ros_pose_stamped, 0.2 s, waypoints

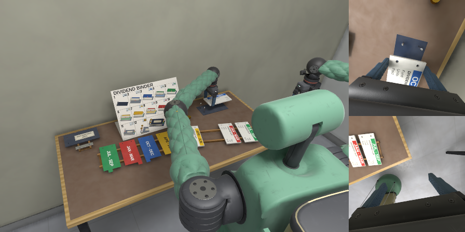R 550 -527 288, 0 0 -100, 0 -100 0, 110. L 969 -193 78, 0 0 -100, 99 15 0, 90. Base. Camera -267 434 996, 75 -23 -61, -28 -96 2
right_pose: {position: {x: 0.5495, y: -0.5271, z: 0.2881}, orientation: {x: -1.000, y: 0.000, z: 0.001, w: 0.001}}
right_gripper: {position: 0.1100}
left_pose: {position: {x: 0.9689, y: -0.1930, z: 0.0782}, orientation: {x: 0.650, y: 0.760, z: 0.000, w: 0.000}}
left_gripper: {position: 0.0897}
base: {forward: 0.0000, left: 0.0000, turn_left: 0.000}

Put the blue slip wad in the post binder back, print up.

right_pose: {position: {x: 0.5497, y: -0.5278, z: 0.2877}, orientation: {x: -1.000, y: 0.000, z: 0.001, w: 0.000}}
left_pose: {position: {x: 0.9682, y: -0.1719, z: 0.0734}, orientation: {x: 0.654, y: 0.756, z: -0.001, w: -0.004}}
left_gripper: {position: 0.0837}
base: {forward: -0.0001, left: 0.0001, turn_left: 0.000}
